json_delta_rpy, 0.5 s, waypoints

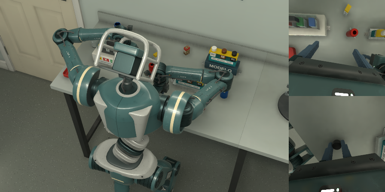R 285 -36 879, 0 1 -100, 99 -10 0, 26. L 382 158 1030, 30 -6 -95, -21 -98 0, 110. Base. Camera -885 -514 2424, 57 28 -77, 38 -92 -5

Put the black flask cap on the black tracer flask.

{"right": {"position": {"x": 50.3, "y": -49.6, "z": 57.0}, "rotation": {"roll": -2.3, "pitch": -8.4, "yaw": 39.9}, "grip": 0.19}, "base": {"forward": 0.1, "left": 0.0, "turn_left": 0.0}}
